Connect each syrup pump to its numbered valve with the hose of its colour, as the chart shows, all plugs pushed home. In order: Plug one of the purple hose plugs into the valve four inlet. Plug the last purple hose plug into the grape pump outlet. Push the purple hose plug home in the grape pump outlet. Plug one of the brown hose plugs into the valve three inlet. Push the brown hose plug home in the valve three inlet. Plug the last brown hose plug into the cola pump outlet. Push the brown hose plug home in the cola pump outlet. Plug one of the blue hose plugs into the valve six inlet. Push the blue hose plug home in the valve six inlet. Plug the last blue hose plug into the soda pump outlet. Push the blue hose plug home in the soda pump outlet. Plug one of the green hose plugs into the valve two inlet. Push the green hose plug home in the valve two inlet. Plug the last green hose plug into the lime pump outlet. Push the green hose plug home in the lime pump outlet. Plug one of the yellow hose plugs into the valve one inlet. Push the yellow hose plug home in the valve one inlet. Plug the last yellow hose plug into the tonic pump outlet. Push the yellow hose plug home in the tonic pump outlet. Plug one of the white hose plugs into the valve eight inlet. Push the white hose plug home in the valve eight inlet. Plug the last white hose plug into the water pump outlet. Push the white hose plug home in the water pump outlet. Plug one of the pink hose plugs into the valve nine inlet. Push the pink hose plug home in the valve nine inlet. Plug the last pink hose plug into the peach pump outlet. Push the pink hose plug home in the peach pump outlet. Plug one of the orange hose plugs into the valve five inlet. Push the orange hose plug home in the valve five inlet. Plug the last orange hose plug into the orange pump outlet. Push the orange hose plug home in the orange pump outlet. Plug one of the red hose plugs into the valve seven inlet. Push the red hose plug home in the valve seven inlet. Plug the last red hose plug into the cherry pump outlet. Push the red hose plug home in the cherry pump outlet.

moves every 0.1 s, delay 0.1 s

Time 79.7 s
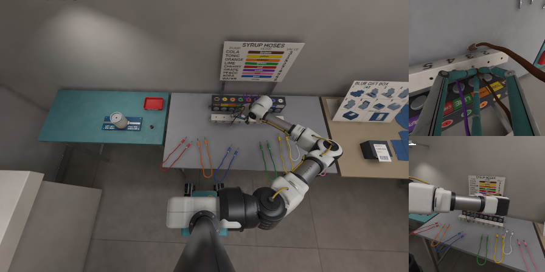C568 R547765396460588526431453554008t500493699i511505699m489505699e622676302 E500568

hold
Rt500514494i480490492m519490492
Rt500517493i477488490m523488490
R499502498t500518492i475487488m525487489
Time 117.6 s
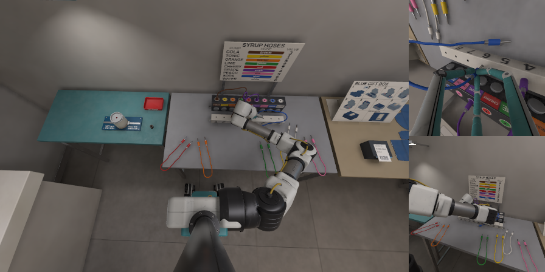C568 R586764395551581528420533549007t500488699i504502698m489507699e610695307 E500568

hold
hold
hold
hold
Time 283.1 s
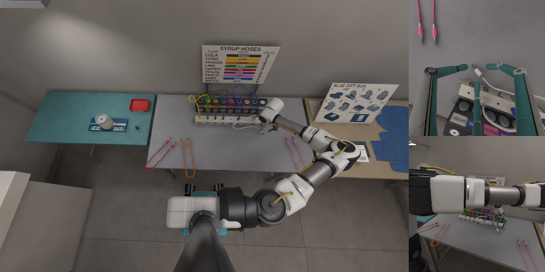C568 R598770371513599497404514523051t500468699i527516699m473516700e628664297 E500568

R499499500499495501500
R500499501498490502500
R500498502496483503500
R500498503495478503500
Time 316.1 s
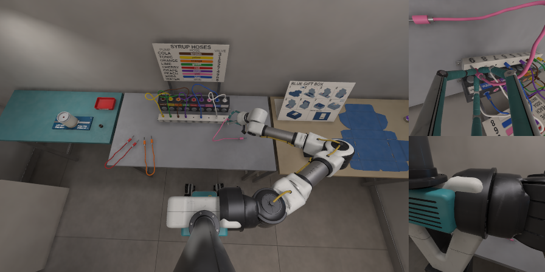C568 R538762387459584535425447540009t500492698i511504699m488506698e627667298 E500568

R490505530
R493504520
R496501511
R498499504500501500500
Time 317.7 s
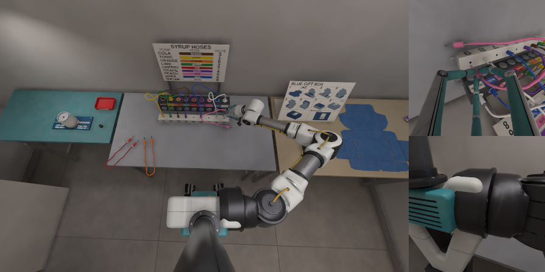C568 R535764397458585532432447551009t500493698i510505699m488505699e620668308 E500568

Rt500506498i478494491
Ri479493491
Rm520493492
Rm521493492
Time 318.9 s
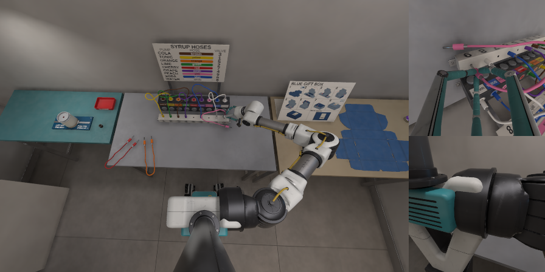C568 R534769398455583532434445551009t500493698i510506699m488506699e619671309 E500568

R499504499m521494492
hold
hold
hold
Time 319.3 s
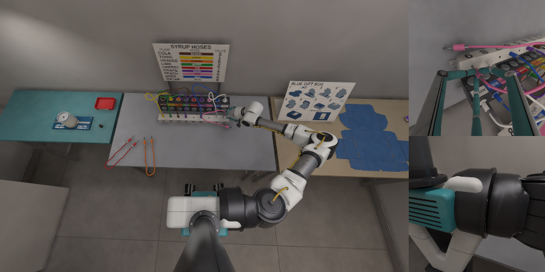C568 R534771398455583532434445551009t500493698i510506699m488506699e618672309 E500568

R499499498t500505499
R500500498t500508497i473490487m527491489
R500503498t500509497i472489487m528491488
R500506498
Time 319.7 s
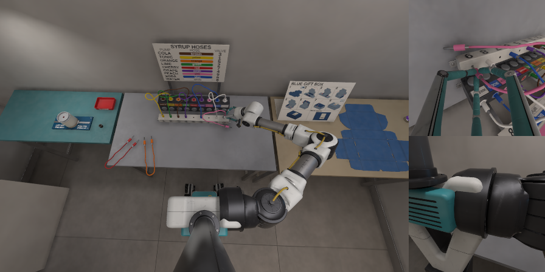C568 R534771398455583532434445551008t500493698i510505699m488506699e618672309 E500568

R500508498t500509497i472490487m529491488e498501502
R500510498m527491489
R500509498t500508497i472490487
hold
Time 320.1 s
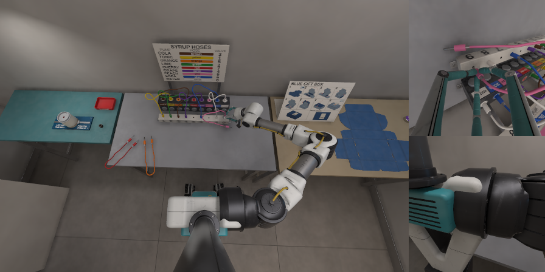C568 R534773398455583532434444551008t500495697i510506699m488507699e618672310 E500568

hold
Rt500507498
hold
Rt500506498
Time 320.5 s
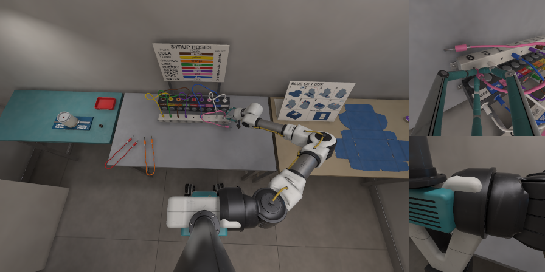C568 R534774398455583532434444551008t500495698i510506699m488507699e618673310 E500568

hold
hold
Rm527491489
hold
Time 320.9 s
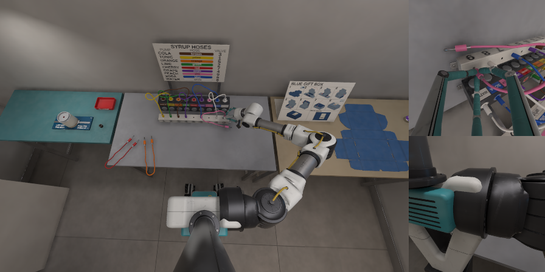C568 R534774398455583532434444551008t500495698i510506699m488507699e618673310 E500568

Ri471490487
Rt500504499i479493492m520494493
R499501499t500501499i494498498m506498498
R498499500498500498500t500499500i501500500m499500500
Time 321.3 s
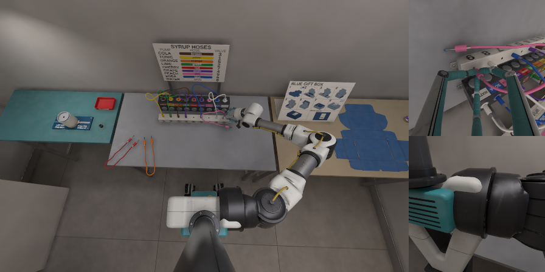C568 R534774398455583532434445551009t500494698i510507699m488507699e618673310 E500568

R496497501495500493500t500498500i501500500m499500500
R494496503491500487500t500498500i501500500m499500500
R492494504488500482500t500497500i501501500m498501500
R492494505487500480500t500492501i504503500m496503500
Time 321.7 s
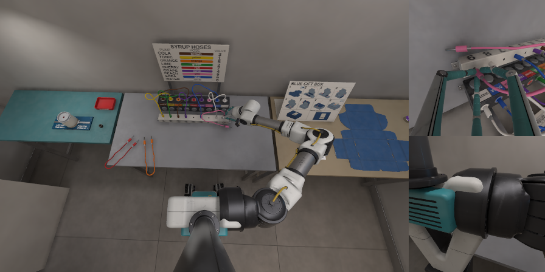C568 R534774398462589527430454554013t500492697i513507699m486508699e615671313 E500568

R492493505487499480500t500491501
R493493504488500481500t500493501m498501500
R495494502491500486500i501500500m501499500
Rt500498501
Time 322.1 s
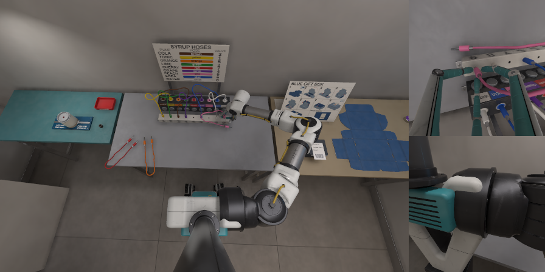C568 R533773399482598513422478559025t500483699i516510699m483510699e604667324 E500568

R499498499
hold
hold
Rt500501500
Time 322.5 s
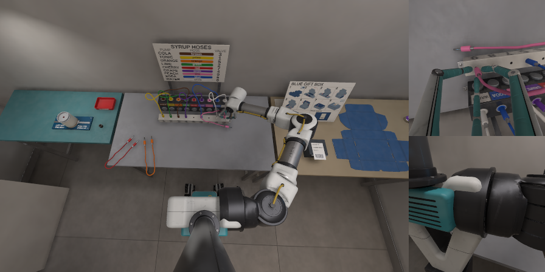C568 R534772399487599510421483559025t500481700i517510699m484509699e600666328 E500568

Rt500505500i496497500m503498501
R498499499t500505500
Rt500505500i496498500m504498500
Rt500505500i495498500m505497500
Rt500505500i499500500m505497500
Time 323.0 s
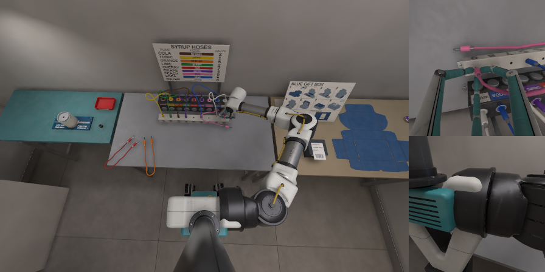C568 R533772399487599510421483559017t500487700i514508700m487507700e599666328 E500568

Rt500505500m501500500
R499503499t500511495i484491493m515492493
R499507499t500520491i472483487m527485487
R499511499t500521490i469482485m529483485e497505501
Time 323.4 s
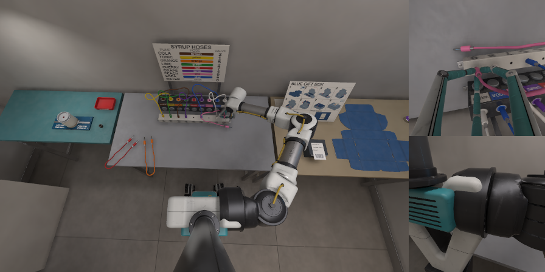C568 R533773399487599510421483559010t500491699i512507699m490506699e599666328 E500568

R499513499t500523490i466481483m532482483e497505501
R499517499t500525488i462480480m536480480e496508501
R499519499t500529487i460478478m538478478e496509501
R498518499
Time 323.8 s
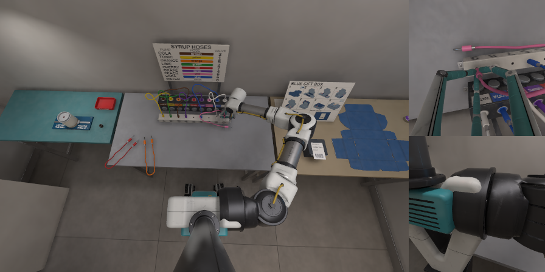C568 R534774401487598511421483559006t500495696i512504698m491504698e599667330 E500568

Rt500525489
Rt500525489
hold
Ri461490481
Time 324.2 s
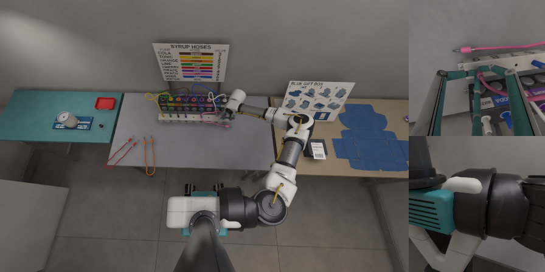C568 R534777400487599510421483559004t500496695i512496697m493506698e598668329 E500568

Ri466493484m529477482
hold
Rm529476481
hold
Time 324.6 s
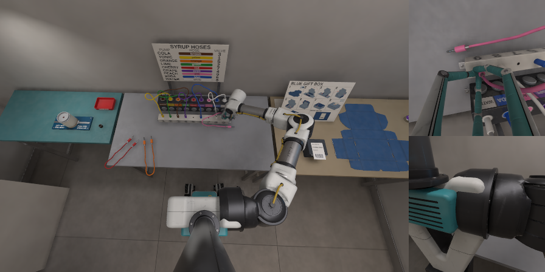C568 R534778400487599511422483560000t500499695i507491694m499506696e597668329 E500568

hold
R493501494
R493498494
hold
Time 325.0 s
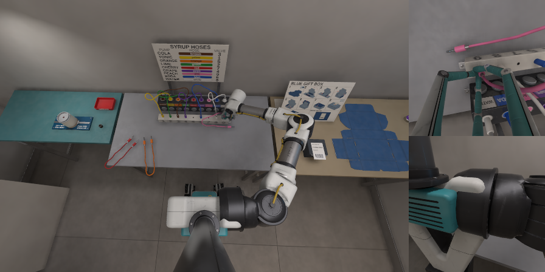C568 R534778400487599511422483560000t500499695i507491694m498506696e597668328 E500568

R493498495
hold
hold
R496499497t500512495i481495492m517486491
R498499499500499501500t500501500i498500500m502499500
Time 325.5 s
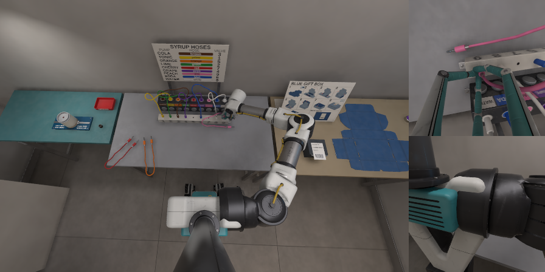C568 R534777400487599511421483560000t500499695i507491695m498506696e597667328 E500568

R499499499t500499500i501501500m499500500
Rt500499500m499501500
Rt500497500i502504500m498501500
Rt500497500i502504500m497501499
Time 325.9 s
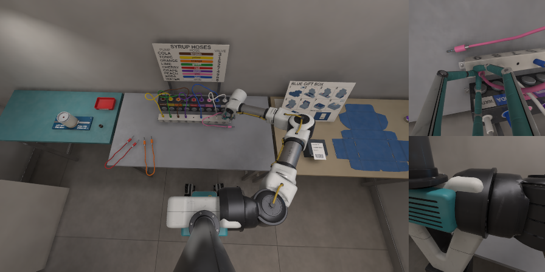C568 R534777400487599511421483559004t500497695i509490695m496508697e598668328 E500568

Rt500487502i508510502m491503501
Rt500483504i509517504m490502502
Rt500488503i509519505m491501502
Rt500496502i506519505
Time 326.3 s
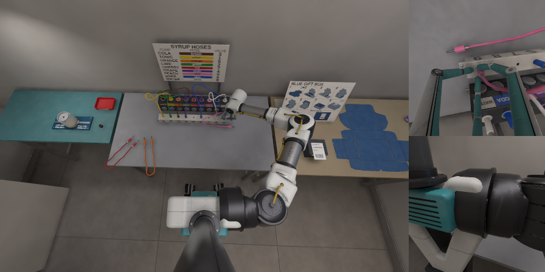C568 R535777400486599510421483559022t500481698i517498697m487510698e598668328 E500568

R497496499i505515504m497500501
R496493498i499506501
R495490496i496497499
R494490496i496495498
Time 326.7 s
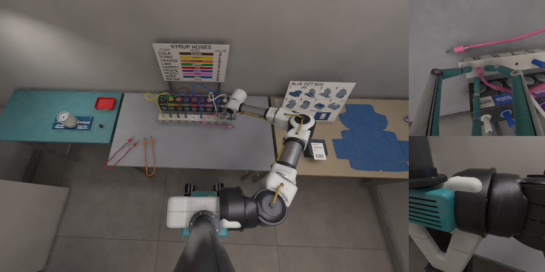C568 R534776400486598511421483559031t500480699i520515701m483510699e599667328 E500568

Ri497495499
hold
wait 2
R498499499t500505500i496497500m504498500
R497500499i495497500
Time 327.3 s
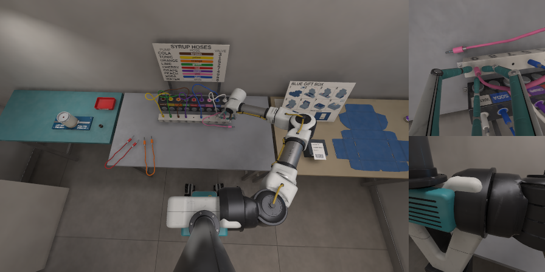C568 R533775399486598511421483559028t500480699i518510700m483510699e599666328 E500568

Rt500505500i495497500m504498500
Rt500505500i495497500m504498500
Rt500505500i495497500m504498500
R499500499t500501500i499499500m504497500
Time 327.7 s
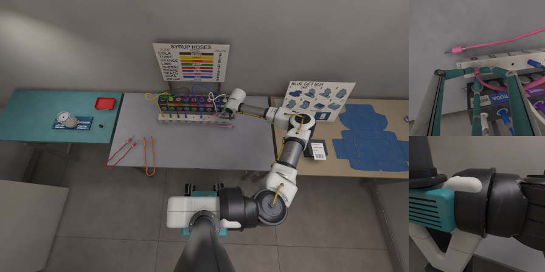C568 R533775399486598511421483559015t500487699i512507700m488507699e599667328 E500568

R499503499t500501500i497498499m501499500
R499506498t500514494i481489491m517490492
R500509498t500528487i465480481m533482482
R500511498t500536482i455474472m543476473
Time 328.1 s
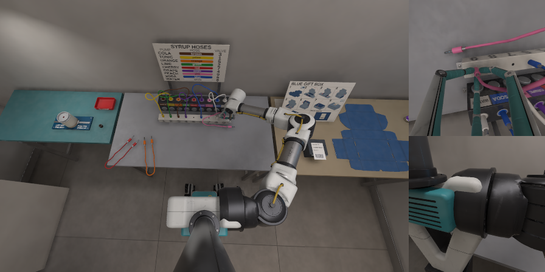C568 R533776399486598511421483559011t500488699i510506700m490506699e598667328 E500568

R500510498t500534484i456473472
Rt500532485i456472472
Ri457472473
Rm542477475
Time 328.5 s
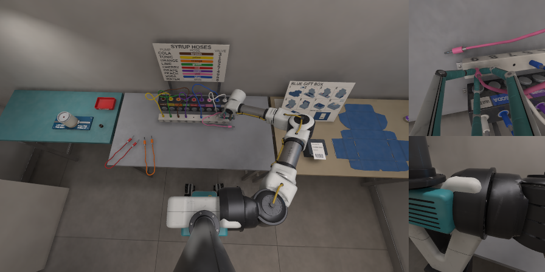C568 R533776400486598511421482559008t500491697i509507699m491505698e598668329 E500568

hold
hold
R499504499t500516494i477484489m523488490
R499500499t500500501i500500501m500500501
R499498499t500499500i501500500m499500500
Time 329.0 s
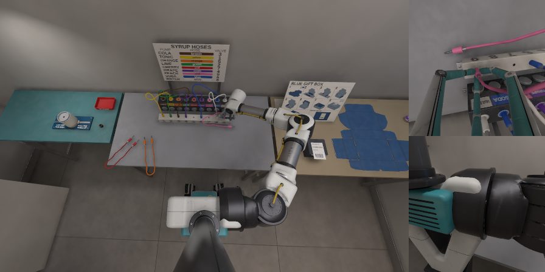C568 R533776400486598511421482559010t500490698i510508699m490506699e598668329 E500568

R499498499t500499500i501501500m499500500
R499495499t500499499i501501499m499501499
R499491498t500498499i501501499m499501499
R500484498t500490501i508504500m492505500e504490499
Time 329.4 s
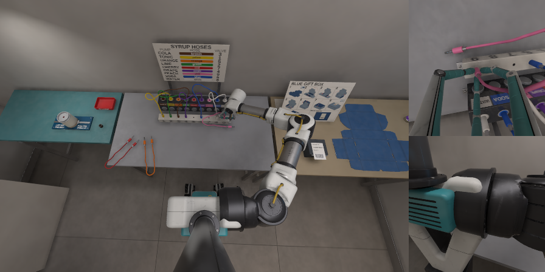C568 R533776399486598511421483559014t500488697i512509699m489506698e599668328 E500568

R501478497t500483502i513506500m487508501
R503469496t500484502i513506500m486508501
R505460494500500499500
R508449491502500496500
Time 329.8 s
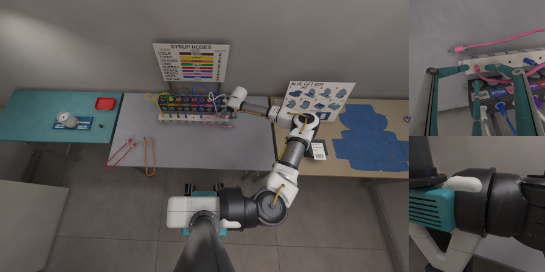C568 R534768399486598511421483559047t500470699i526515699m475515699e601664327 E500568

R510444487505499490500e514469492
R511448479509498481500e509467495
R511460473513497472500e497472502
R506489470516497466500e480488514
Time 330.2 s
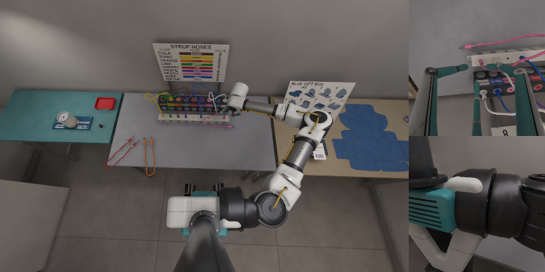C568 R539750393504598519418492556050t500469699i527516699m473516699e605652325 E500568

R500518471517497463500
R494540474517498462500
R491550476516498462500
R490552477515498463500
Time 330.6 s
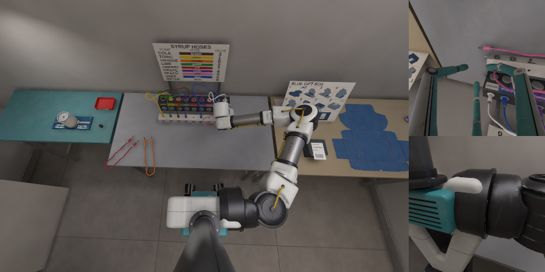C568 R542758386542583537418517555051t500469699i527516699m473516699e589657335 E500568

R491552477513498467500e423554522
R493547479510499475500e438550511
R495541481507499483500e455542503
R497533485
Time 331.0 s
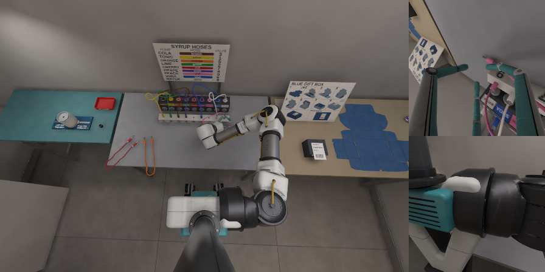C568 R542774380565560547426535557051t500469699i527516699m473516699e568674340 E500568

R499525488501500496500
R499514493
R499506496
hold
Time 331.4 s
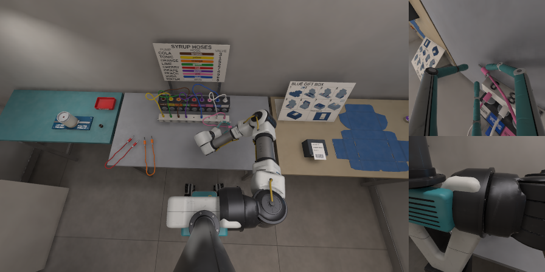C568 R542780377567557547427538558051t500469699i527516699m473516699e564680339 E500568

hold
hold
R501506509493498498500t500505500i496497500m504498500
R502512517487496496500
R501515522486496496500t500505500m504498500e494505500
